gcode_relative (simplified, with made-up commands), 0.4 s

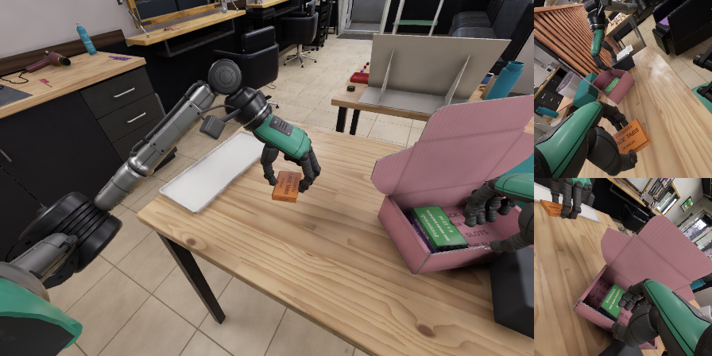R 470 -185 110, 0 2 -100, 88 47 1, 30, tips 15 26 124, 21 70 125, 4 72 125, -13 71 121, -27 73 109. L 482 136 112, 1 -1 -100, -11 99 -1, 44, tips 15 -14 124, 24 -73 125, 7 -72 125, -11 -42 56, -22 -41 51. Base. Head 22 33. Camera 159 33 436, 67 31 -67, 37 -93 -7

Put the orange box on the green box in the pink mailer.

T1 G91 G1 X-3.3 Y1.7 Z-15.7 A-0.7 B-0.5 C0.3 S30.6
T1 M100 (thumb) 0.0 -4.0 0.2
T1 M100 (index) 0.0 1.9 0.1
T2 G91 G1 X-1.5 Y46.3 Z1.4 A-0.1 B0.1 C-5.3 S28.7
